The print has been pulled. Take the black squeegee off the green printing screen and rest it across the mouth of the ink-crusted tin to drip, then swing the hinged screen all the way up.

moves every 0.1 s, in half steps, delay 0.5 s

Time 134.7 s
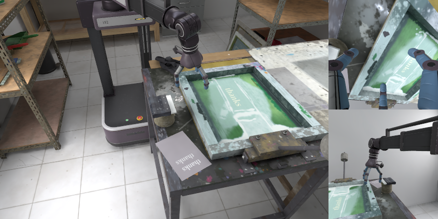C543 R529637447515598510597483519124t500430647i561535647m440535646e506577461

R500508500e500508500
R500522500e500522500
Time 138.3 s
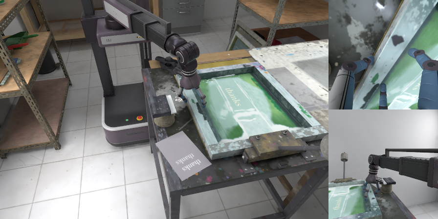C543 R528663447515598510597484519098t500469649i561535647m440535646e506603462

R512426503e502440498
R512422503t500522492e502436498
R512422505e504436500
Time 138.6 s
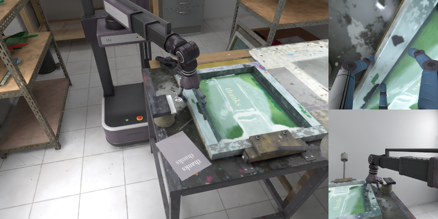C543 R528663447514598510597484519098t500469649i561535647m440535646e506602462

R512422505t500522492e504436502
R512422507e504436502
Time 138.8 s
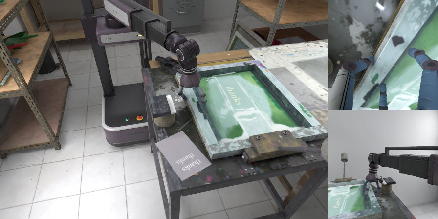C543 R528660447515598510597484519098t500469649i561535647m440535646e506601462

R512426507e506436504
R512436507e510436506
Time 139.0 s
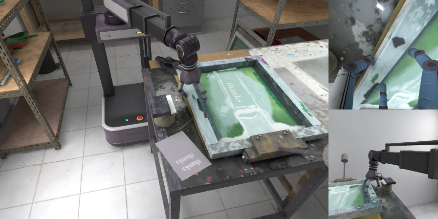C543 R528654447515598510597483519098t500469649i561535647m440535646e505593461

R514452507e510452506
Rt500522491
